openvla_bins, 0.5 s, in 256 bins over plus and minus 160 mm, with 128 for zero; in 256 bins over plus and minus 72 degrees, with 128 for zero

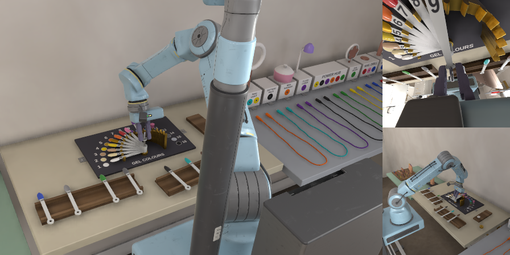R -160 30 1364, 10 96 25, 88 -20 43, 17. Base. Camera 1679, 8 -83 -56

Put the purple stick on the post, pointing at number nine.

126 141 137 128 128 128 0 128 128 128
